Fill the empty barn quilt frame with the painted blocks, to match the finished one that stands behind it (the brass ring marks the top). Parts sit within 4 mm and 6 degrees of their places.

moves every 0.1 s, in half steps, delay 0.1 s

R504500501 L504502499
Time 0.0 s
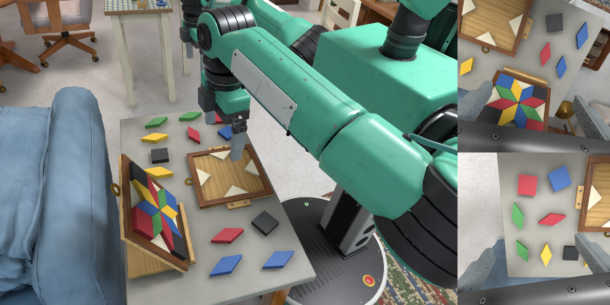C544 R482622470500600500544500410110e521594552 L503605363501600499545499411110e561561291

R504496499 L504498501
R504486499e485466490 L504486501e490498503
R504472501e487452490 L504472499e492484503
R504462501e485444490 L504462499e492476503
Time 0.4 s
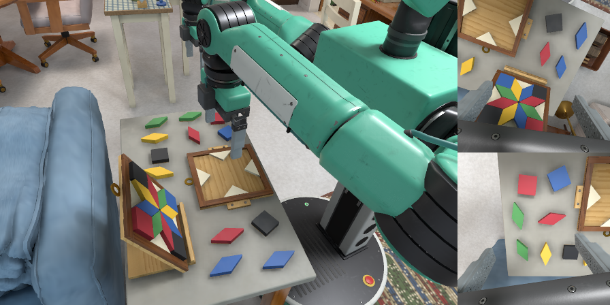C544 R482618470501600500545500410110e521591552 L503601363501600499545499411110e562558291

R504450501e484438488 L504454501e491470505
R504454499e484436488 L502454500e489468505
R504458499e485438490 L504458501e490470503
R504458501e485436490 L504458501e490470503
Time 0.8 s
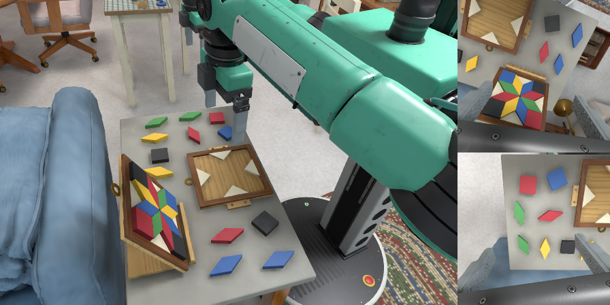C544 R482608470501600500544500410110e521582552 L503591363501600499545499411110e562549291

R504456501e485436490 L504458499e492470503
R504458501e485438490 L504460499e492472503
R504460499e486440488 L502462500e490474503
R504462499e485440490 L502464500e490474503
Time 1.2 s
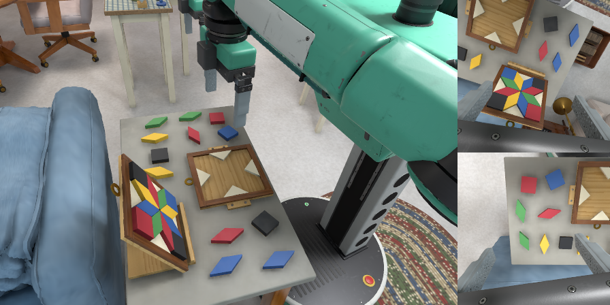C544 R482599470501600500544500410110e521573552 L503582363501600499545499411110e562540291

R504462501e485440490 L504462501e490472503
R504458501e485438490 L504458499e490470503
R504456499e486434488 L504458499e490470503
R504464499e485438490 L504466501e490474503
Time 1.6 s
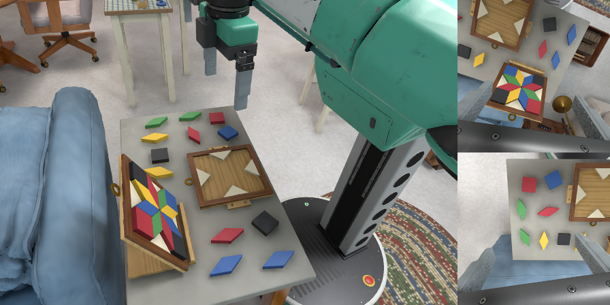C544 R482590470501600500544500410110e521564552 L503573363501600499545499411110e562530291

R504476499e487446490 L504478501e488482500
L504490501
R504498501
hold
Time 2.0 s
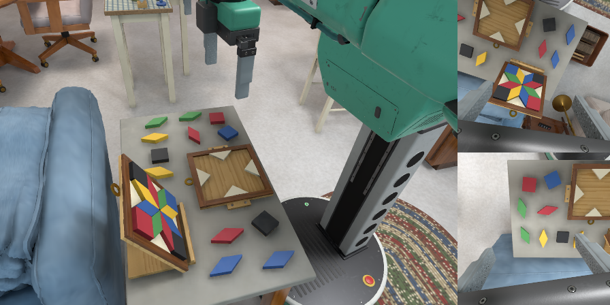C544 R482587470501600500544500410110e521560552 L503570363501600499545499411110e561527291

hold
hold
R501516504500502500500 L519498497
R499538508 L537500493
R494566513500506500500 L562500489
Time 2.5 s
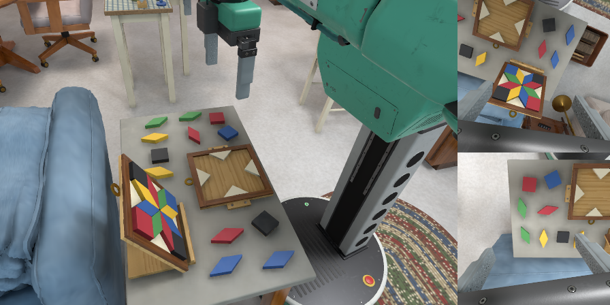C544 R481589471501600500544500410110e522562553 L505570362501600499545499411110e563527289

R491586519500510502471 L583500488502500502485
R491600521500512502500 L593500485e544506460
R491606521502512500460 L595500485502500500473
R491608519502514500472 L583498488
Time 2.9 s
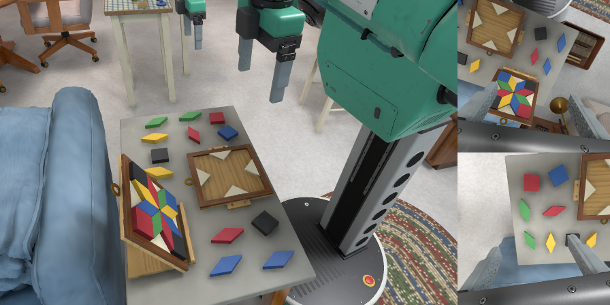C544 R479609475500600500537500407071e527570556 L523570359499600500545500411084e574526280

R490608517500514502500 L568500488
R492608517500514502500 L548502491
R494608515500516502500 L531500496
R494608513500516502500 L516500498
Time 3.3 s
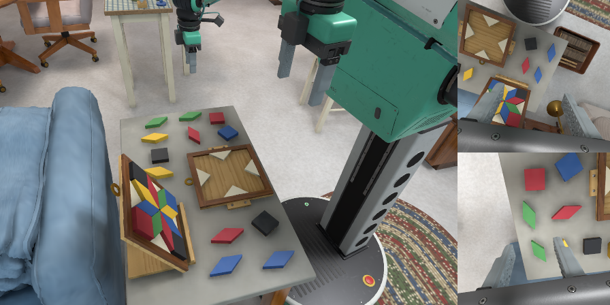C544 R476633478500600500526500403053e530572557 L535570357500600500545500410079e580526276

R494608511500514502500 L508500499
R497606510500512502500
R499604508500512500500e434480464 Le492510499
R501592506500510500500e437490461
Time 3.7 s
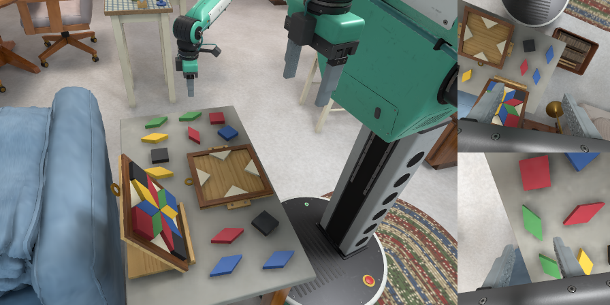C544 R474656481500600500515500401053e524569555 L536570357500600500545500411079e581526276

R504592503500510500500e435500458
R504568501e446506466
R504536501500502502500
R504514501
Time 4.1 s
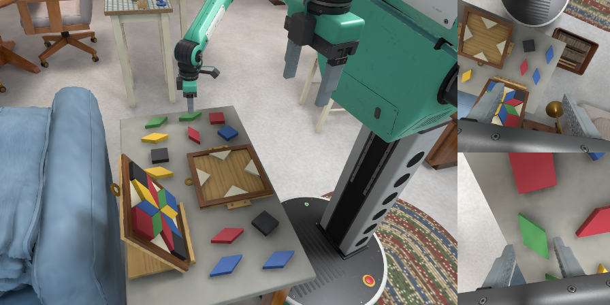C544 R474672481500600500510500400053e518569551 L536570357500600500545500411079e581526276

hold
hold
R504500501
hold
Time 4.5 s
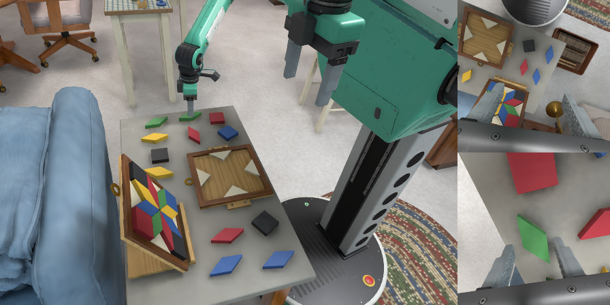C544 R474673481499600500510500400053e518569551 L537570357500600500545500411079e581526276

hold
L506500501
R506500501 L508502501
hold
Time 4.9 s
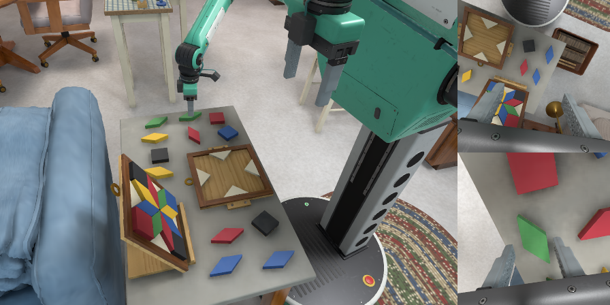C544 R474673481499600500510500400053e518569551 L537570357500600500545500411079e581526276

hold
hold
R502510498
R502520498500502500500
R502524498
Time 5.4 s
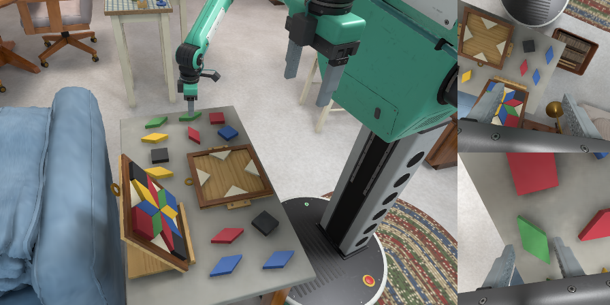C544 R474674481500600500509500400053e517569550 L537570357500600500545500411079e581526276

R500524498
R500518500
R502510500
R504504501
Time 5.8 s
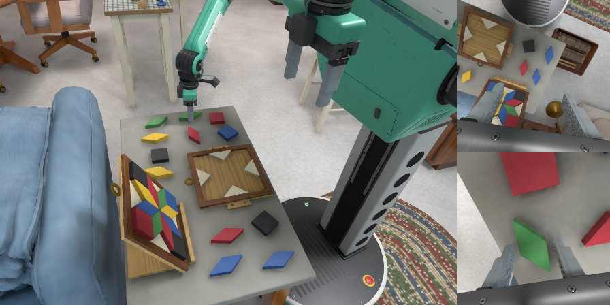C544 R474679481500600500509500400053e514570548 L537570357500600500545500411079e581526276

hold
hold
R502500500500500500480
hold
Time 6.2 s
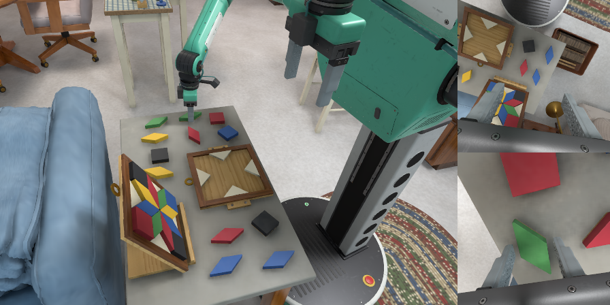C544 R474679481500600500509500400043e514570548 L537570357500600500545500411079e581526276

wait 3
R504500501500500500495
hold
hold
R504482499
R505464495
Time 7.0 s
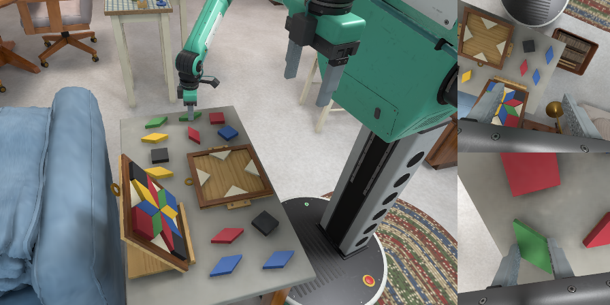C544 R474678481500600500509500400037e515570549 L537570357500600500545500411079e581526276

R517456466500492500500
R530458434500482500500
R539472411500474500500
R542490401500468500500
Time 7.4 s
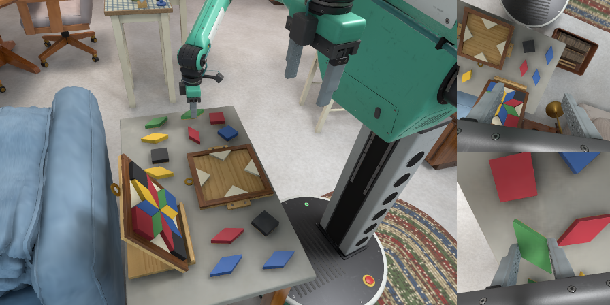C544 R479669468500600500521500402033e511570546 L537570357500600500545500411079e581526276

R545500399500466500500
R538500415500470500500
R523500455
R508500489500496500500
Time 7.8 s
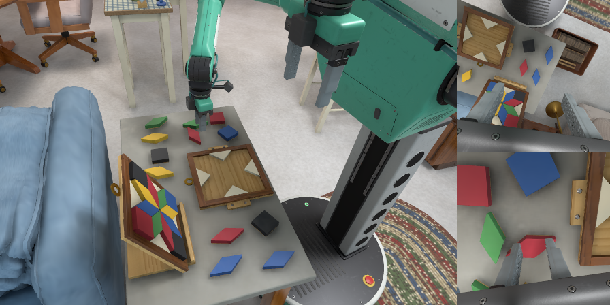C544 R486669452500600500539500408032e499571535 L537570357500600500545500411079e581526276

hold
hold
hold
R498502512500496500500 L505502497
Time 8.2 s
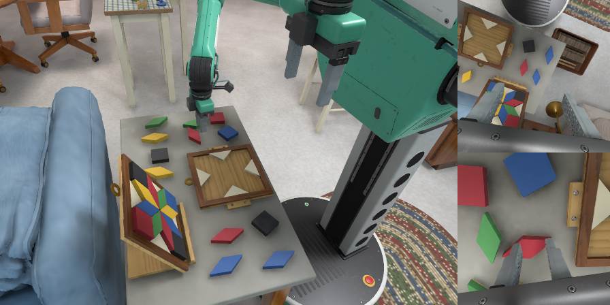C544 R486669452500600500540500408032e499571535 L537570357500600500545500411079e581526276

R492502527500492500500 L504502499
R485504548500484500500
R481508564500478500511
R481510566500478500500
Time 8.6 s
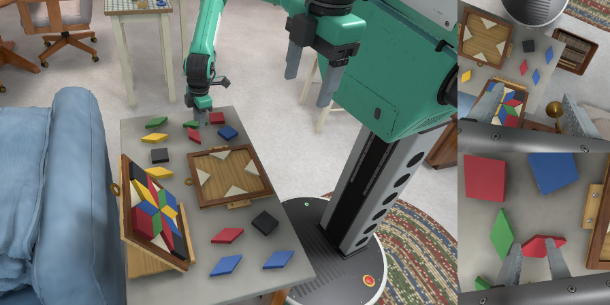C544 R483670461500600500550500413036e506571542 L537570357500600500545500411079e581526276

R484510554500482500517
R489512535502488500500
R495512518502494500500
R499508508
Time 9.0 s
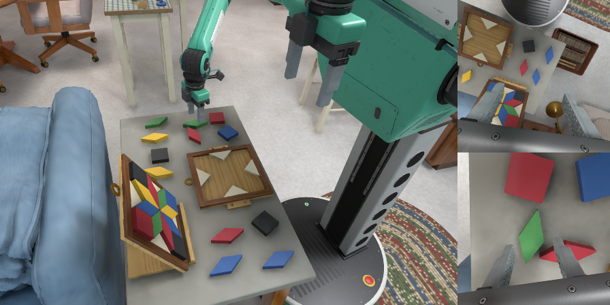C544 R479672469500600500558500419053e511570546 L537570357500600500545500411079e581526276

hold
hold
hold
R502510498
R502522498
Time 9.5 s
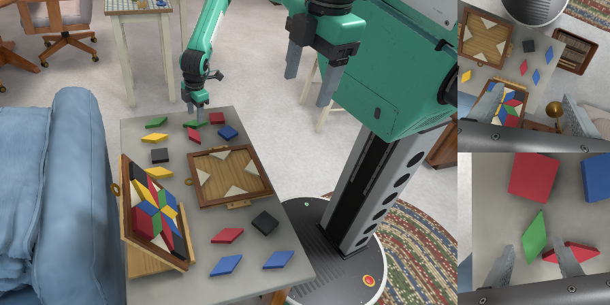C544 R479673470500600500558500419053e511571546 L537570357500600500545500411079e581526276

R502528498
R502528498
R502522498
R502512498
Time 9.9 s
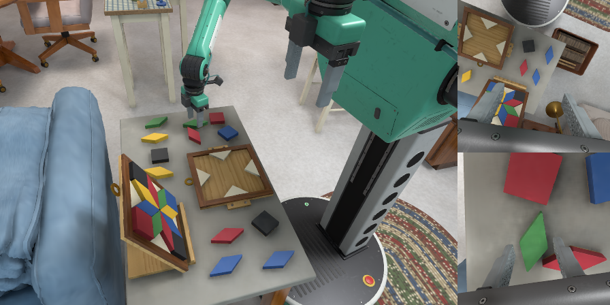C544 R479678470500600500558500419053e508572543 L537570357500600500545500411079e581526276

R502504500
hold
R504500501500500500481
hold
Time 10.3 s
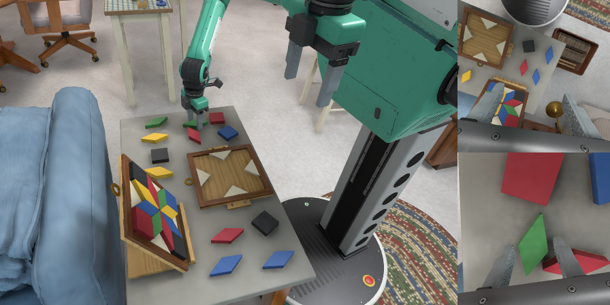C544 R479679469500600500558500419052e508572543 L537570357500600500545500411079e581526276

hold
hold
hold
R502500500500500500495
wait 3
R504482501
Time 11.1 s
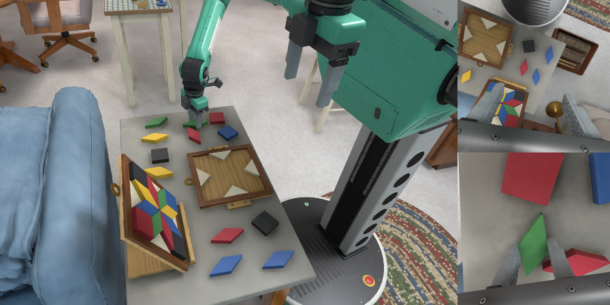C544 R479679469500600500558500419037e508572543 L537570357500600500545500411079e581526276

R507464495500504500500
R522456473500528500500e478490483
R538460449500554502500
R544474435500566502500
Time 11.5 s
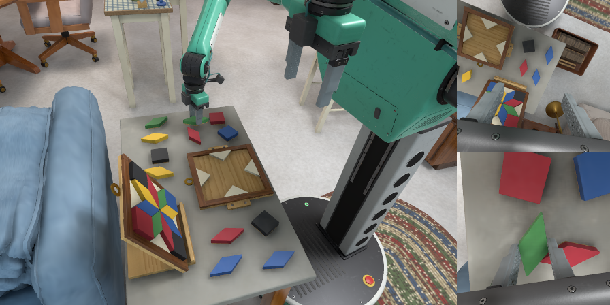C544 R482672466500600500545500411037e508570543 L537570357500600500545500411079e581526276

R546490434500572500500
R543498439498572500500
R545500442498572500500
R542500443498572500500e448518440
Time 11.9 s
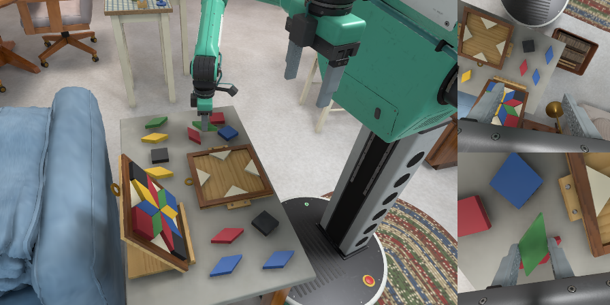C544 R491669452500600500493500400037e499573535 L537570357500600500545500411079e581526276

R542502443498574500500e448518436
R540502443500574500500
R542502443500572500500
R545502440498572502500
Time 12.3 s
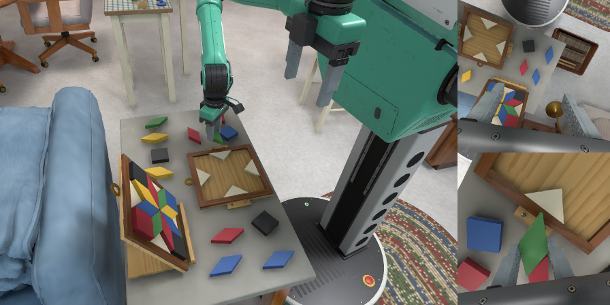C544 R499669439500600500442501419037e491578524 L537570357500600500545500411079e581526276

R545502438498572502500
R545506438498566500500e463536422
R543510441498558500500e466532424
R530512458500540500500e478530440
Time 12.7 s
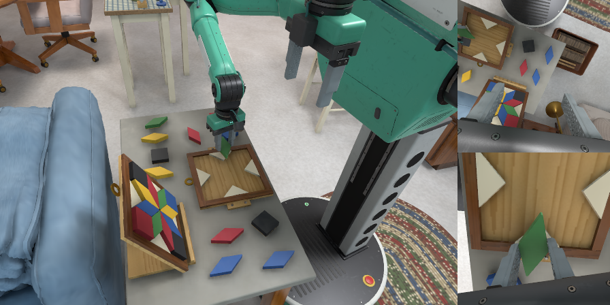C544 R509670426500600500409500458037e484586509 L537570357500600500545500411079e581526276

R520514477500522500500
R511510492500510500500
hold
hold
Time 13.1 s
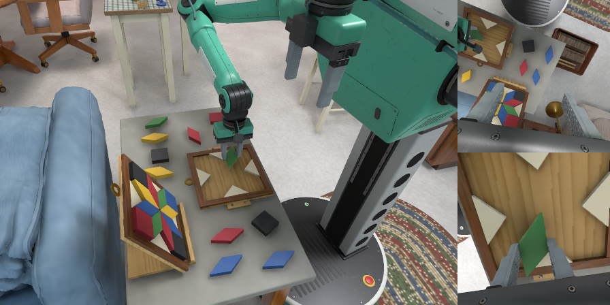C544 R512672421500600500404500473037e483589505 L537570357500600500545500411079e581526276

R502502500
hold
hold
R502502502
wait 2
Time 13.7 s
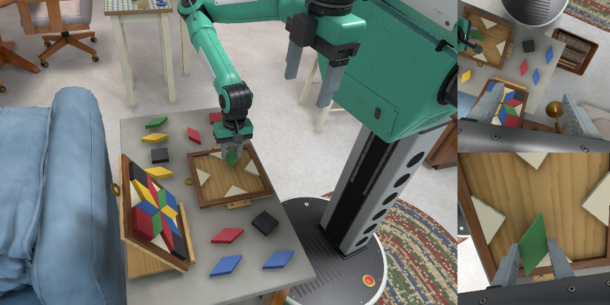C544 R512672422500600500404500472037e483589505 L537570357500600500545500411079e581526276

hold
R499502506500502500500
R498502512
R499502510500502500500
R501506504
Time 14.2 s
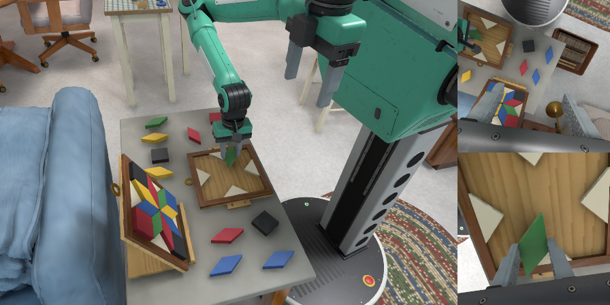C544 R511672423500600500404500473037e484589507 L537570357500600500545500411079e581526276

R504512501
R504518499
R504518501
R502518500
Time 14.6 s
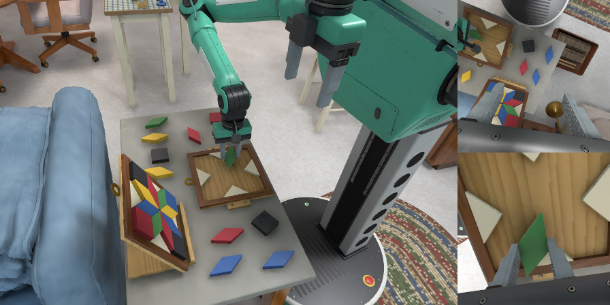C544 R511675423501600500404501474037e484591507 L537570357500600500545500411079e581526276

R502516500
R502512502
R502508502
hold
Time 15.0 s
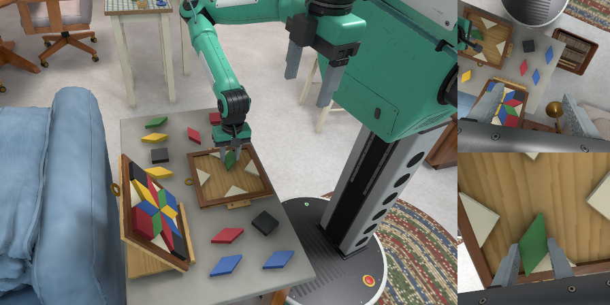C544 R511677423501600500404501474037e484592507 L537570357500600500545500411079e581526276

hold
hold
R502504500500500502510
R502504500500500502508
hold
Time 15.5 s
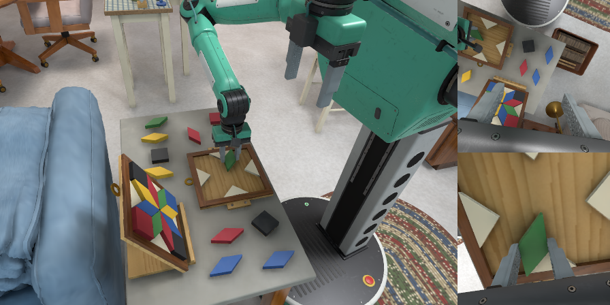C544 R511677423500600500404500474047e484592507 L537570357500600500545500411079e581526276

hold
hold
hold
R504484501
R499468506500498500500
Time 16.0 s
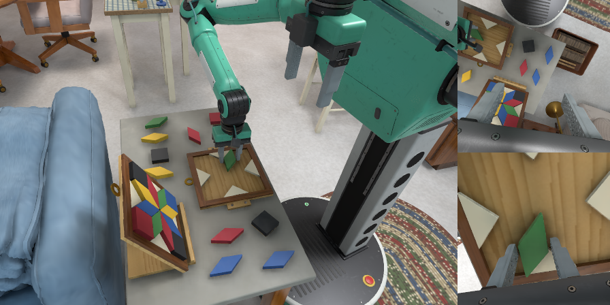C544 R511676423500600500404500474045e484591507 L537570357500600500545500411079e581526276

R476462525502486500500
R453464546502474500504
R445476557500468500500e520450557
R443490561500466500505
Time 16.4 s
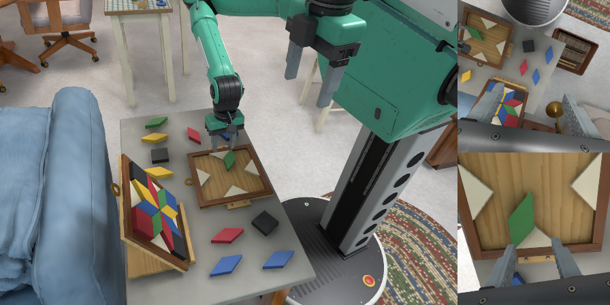C544 R502669431500600500409500458049e488582518 L537570357500600500545500411079e581526276

R443498559502464500500
R443502557502464500500
R443502557500464500500
R443504559500464500500
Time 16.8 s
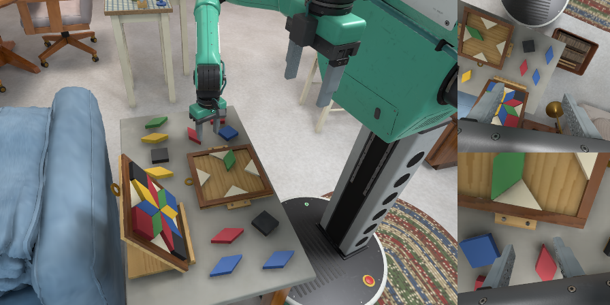C544 R489668444500600500424500435053e496576530 L537570357500600500545500411079e581526276

R448510555502468500500
R455514546502474500500
R471518530502484500500
R488520514500492502500
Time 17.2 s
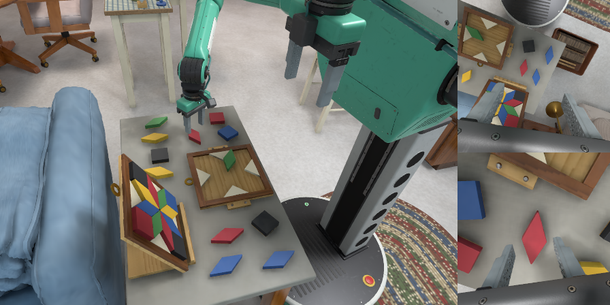C544 R479671454501600500438500422053e500575536 L537570357500600500545500411079e581526276

R499512506500496502500
R502504502
hold
hold
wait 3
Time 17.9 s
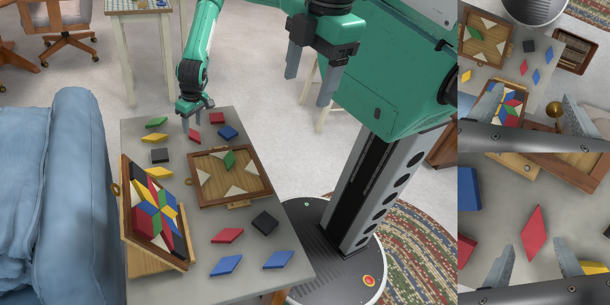C544 R478673454500600500439500421053e501575536 L537570357500600500545500411079e581526276

R504500499
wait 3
R502510498500496500500e477502475
R502522498500494500500
R502528498500494500500
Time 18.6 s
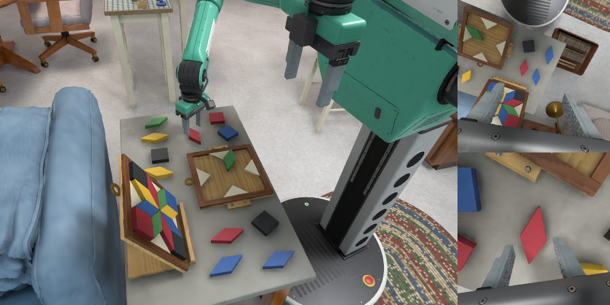C544 R478675454500600500441500419053e500575535 L537570357500600500545500411079e581526276

R504528499502494500500
R504520499
R504512501500498500500
hold
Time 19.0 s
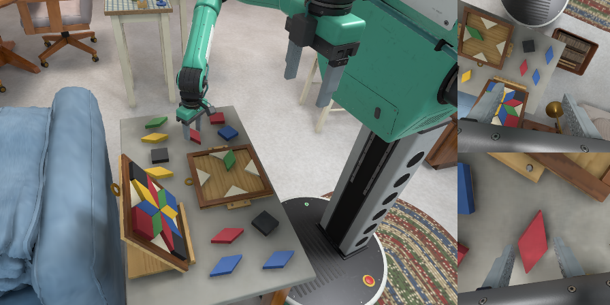C544 R479679454500600500443500418053e498577533 L537570357500600500545500411079e581526276

hold
R502500498500500500480
hold
hold
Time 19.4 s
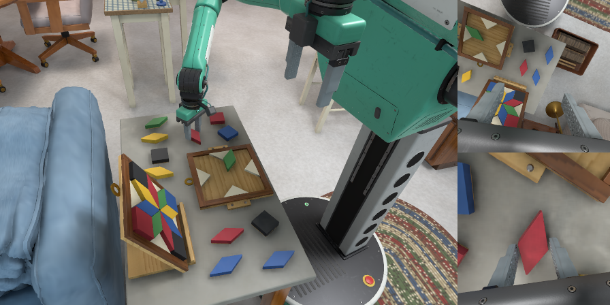C544 R478679454500600500443500418037e498577533 L537570357500600500545500411079e581526276

hold
hold
R502500500500500502495
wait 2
R504484501
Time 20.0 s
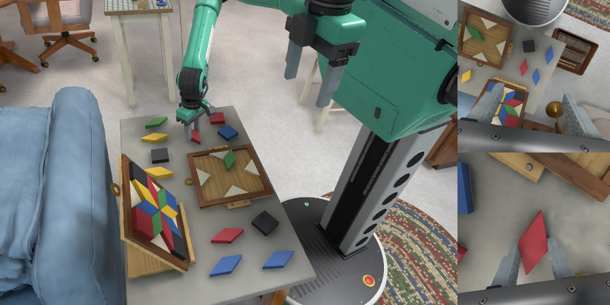C544 R478679454500600500443500418037e498577533 L537570357500600500545500411079e581526276

R507466495
R520454475500498500500
R535452450
R549466428500496500500e450502440
